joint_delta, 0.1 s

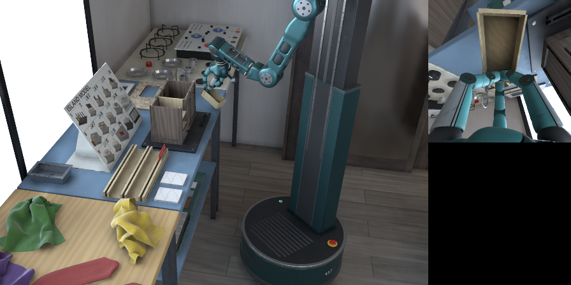R joints 63 16 99 -28 -113 -57, 252 -411 98, 27 -35 -90, 93 -13 33, 0, tips 0 -6 148, 5 3 151, -11 7 152. Torso joints 774. Base. Camera 1410 1294 1120, -48 -69 -54, -82 57 1

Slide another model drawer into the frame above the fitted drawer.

R526430631548485555534t500520486i468481468m538478466 B500500500
